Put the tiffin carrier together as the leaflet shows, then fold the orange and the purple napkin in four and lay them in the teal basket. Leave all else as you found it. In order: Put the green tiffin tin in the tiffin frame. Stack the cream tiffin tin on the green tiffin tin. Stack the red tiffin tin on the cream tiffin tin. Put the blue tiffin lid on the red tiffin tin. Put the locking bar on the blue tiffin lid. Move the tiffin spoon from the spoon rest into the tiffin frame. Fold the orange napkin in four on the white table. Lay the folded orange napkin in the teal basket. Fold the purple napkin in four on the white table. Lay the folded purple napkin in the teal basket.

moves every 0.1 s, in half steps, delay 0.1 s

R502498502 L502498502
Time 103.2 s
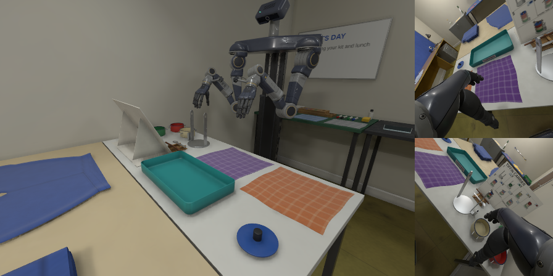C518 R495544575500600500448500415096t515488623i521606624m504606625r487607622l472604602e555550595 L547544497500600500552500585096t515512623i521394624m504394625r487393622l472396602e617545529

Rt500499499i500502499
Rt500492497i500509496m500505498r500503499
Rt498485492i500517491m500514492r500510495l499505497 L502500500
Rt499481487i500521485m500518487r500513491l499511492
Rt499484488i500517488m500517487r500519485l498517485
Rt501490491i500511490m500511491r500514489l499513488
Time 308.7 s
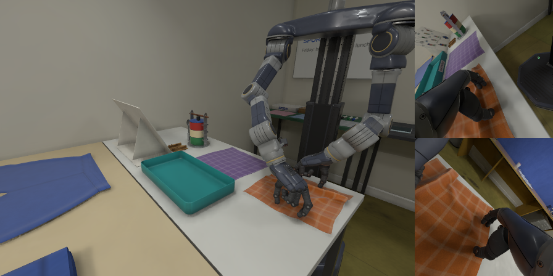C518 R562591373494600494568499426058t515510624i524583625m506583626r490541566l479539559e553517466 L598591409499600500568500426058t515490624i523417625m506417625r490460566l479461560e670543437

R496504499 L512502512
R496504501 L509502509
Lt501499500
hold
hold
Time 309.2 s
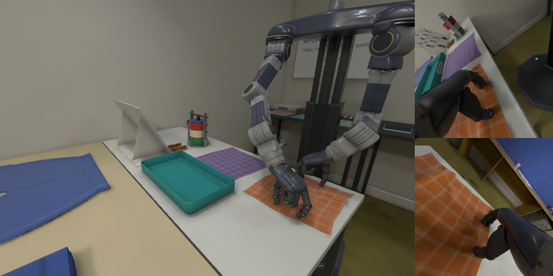C518 R562591372494600494568499426058t515510624i524584625m506583626r490541566l479539559e553517465 L601591412499600500568500426058t515490624i524417625m506417625r490460566l479461560e668542445

R498504502
L502504502
R498506502 L502506502
Rt500500501i499499501
hold
Lm500500501
hold
Rt500502500i500499500m500498500 Li500501501
Rt500509499i500496499m500495499r500500498l500501499
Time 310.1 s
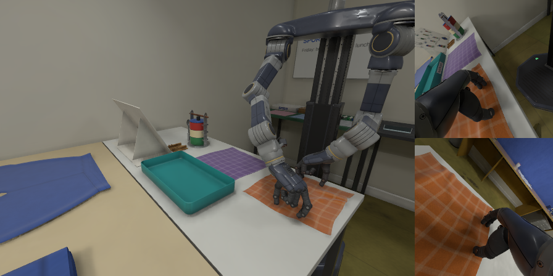C518 R562591372494600494568499426058t515510625i523583626m506583626r490541566l479539559e553516464 L601591412499600500568500426058t515490624i524416625m506417625r490460566l479461560e668542445

Rt501522497i499489499m500489498r500500497l501501498 Lt500495500i500505500m500505500
Rt503538490i498480497m499482495l501501497
Rt504542484i498474494m499477493r499500497 L502508500t500495500m500505500
Rt503531486i499476494m499480494r499500497l500500498 Lt500495500i500505500m500505500
R501504504t501517492i499483495m500485496r500500497l500500498 Li500505500m500505500
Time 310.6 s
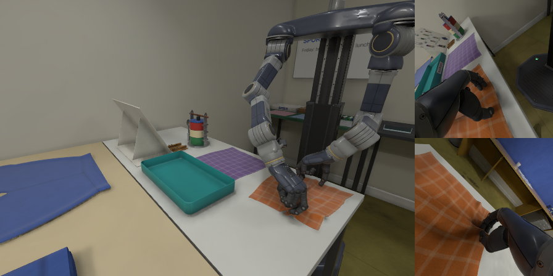C518 R561592372494600494568500426000t518550615i522563622m505560620r490541562l479540556e554516464 L601591412499600500568500426051t515487624i524420625m506422625r490460566l479461560e668542445

R501506504i499483495m500488497r500500497l500500498 L502506502t500496500i500505500m500505500
R501508504t502516492i498481494m500487496l500501498 Lt500496500i500505500m500505500
Rt502518490i497481493m499487494r500501497l500501498 Lt500496500i500505500m500505500
Rt502520489i497480493m499486494l500501498 Lt500495500i500505500m500505500
Rt502521488i497479492m499485493r500501498l500501498 Lt501495500i500505500m500505500
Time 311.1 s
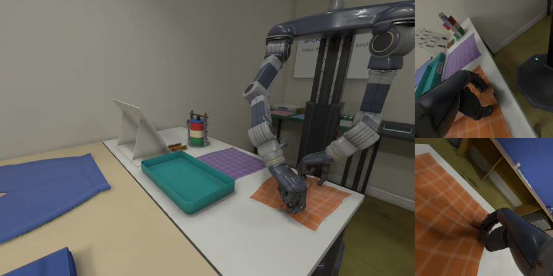C518 R562591371494600494568499426000t518550617i523560624m505555622r490541558l478541553e554516464 L601591412499600500568500426039t514483624i524427625m506430625r490460566l479461560e668542445

Rt503522488r500501499 L500508500t501495500i500505500m500505500
Rt502523486i495479491m498484491 Lt501495500i500505500m500505500
R499510506t502524486r500501499 Lt501495500i500505500m500505500
Ri495478490m498484491 L502506500t500495500i500505500m500505500
Lt500494500i500505500m500505500
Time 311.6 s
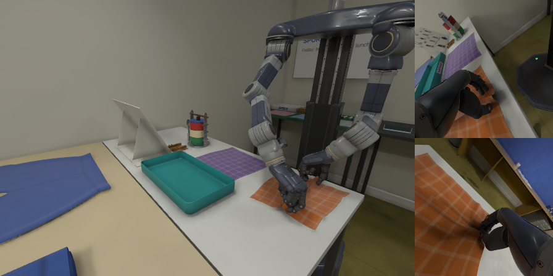C518 R562591371494600493568499426000t518550618i524559625m507554623r490542556l478542551e554516464 L601591412500600500568500426027t515478625i524434625m506438625r490460566l479461560e668542444

Rt502525485i494478490m498483491 Lt500494500i500504500m500505500
R499508506i491481492 Lt501494500i500504500m500505500
Rt502526484m498482490 Lt501494500i500504500m500505500
Ri490482492m499482490 Lt501494500i500504500m500505500
Rt503527483m499481489 Lt501494500i500504501m500505500
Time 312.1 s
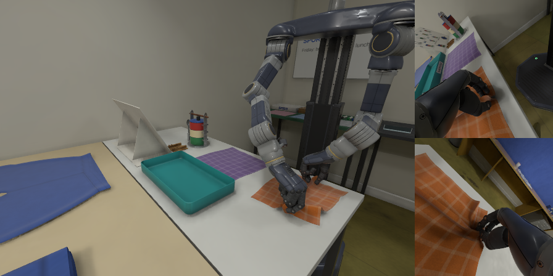C518 R562591371494600494568499426000t518550619i529554624m505553624r490543556l478542551e554516464 L601591412500600499568500426012t514471625i524442625m506445626r490460566l479461560e668542444

R499510504i492481491 Lt501493500i500504501m500505500
R499510504i494477489 Lt501493500i500505500m500506500
Rt504527482 Lt501493499i500506499
Rt503528482i495475488m499482489 Lt501497499i500506499
R501510506 Lt501488496i499505498m500505497
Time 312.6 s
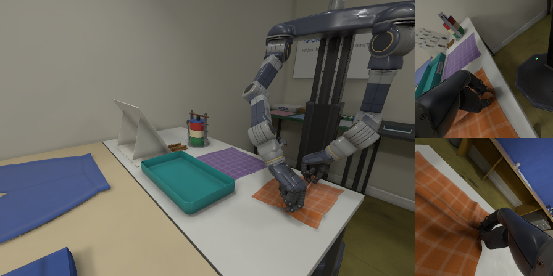C518 R561591371494600493568499426000t519550619i526557626m506550623r490543556l478542551e554516464 L601591412500600500567500426001t514466625i524449626m506451626r490460566l479461560e668542444

Lt504470488i496512494m498513492r500500497l500499498
Lt506456477i494518490m497520487l501500497
Lt507453473i493520489m496522485r500500497l501500497
Ri493474488 Lr500500497l501499498
Rt503528481m499484489 Lr500500497l501500498
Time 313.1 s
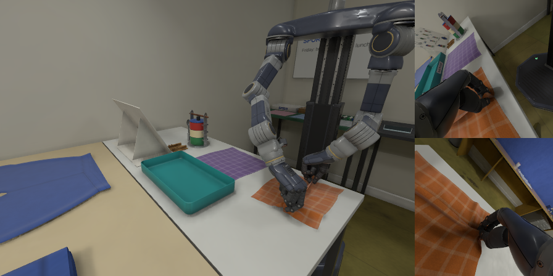C518 R562591371494600494568499426000t518551619i525557626m505549623r490543556l478542551e553516464 L601591412500600499568500426000t514464625i524450625m507451626r490460563l479461556e668542445

Lr500500497l500500498
Rt503529481m499484489 L500506502r500500497l500500498
Ll500500498
R501506508m499483489 L500502502r500499498l500499498
R501500508 L500494502r500499498l500499498
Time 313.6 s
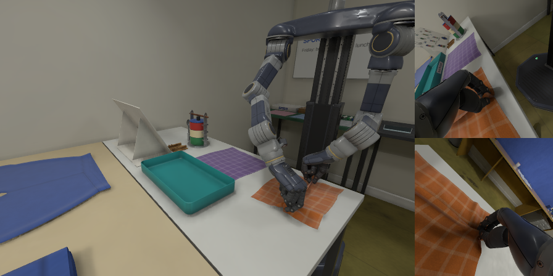C518 R561591371494600493567499426000t519551620i526558627m506549623r490543556l478542551e553516464 L601591412500600500568500426000t514463624i524451625m506451626r490460559l479460553e668542445

R503488508 L500484500
R505472505i492473487 L498472500r500499499l500499499
R505466505t502529480 L498468502
R505474505m499484489 L500474502r499499499
R503484504 L500486502r499499499
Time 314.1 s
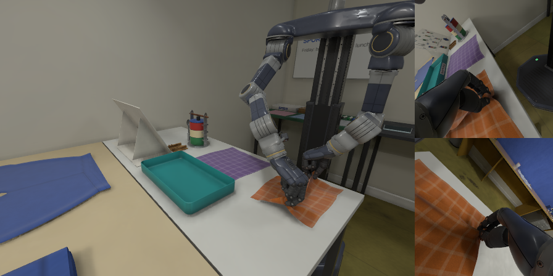C518 R562586372493600494568500426000t519551620i526558627m505548623r490543556l478542551e551517467 L600586412500600500568500426000t514463624i524451625m506451626r490458557l478459551e668543443

L500494502r500499499
hold
hold
hold
hold
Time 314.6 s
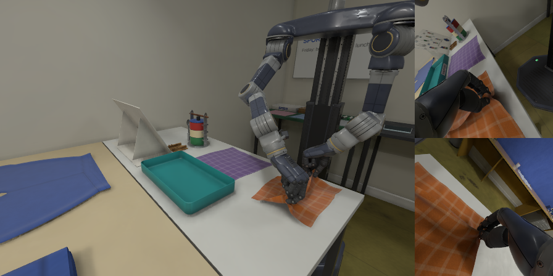C518 R562584372494600494568500426000t519551620i526558627m505548623r490543556l478542551e550517468 L600584412500600500567500426000t514463624i524451625m506451626r490457556l478458551e669543442

hold
hold
hold
R502488502 L504490499
R504476499 L507478495
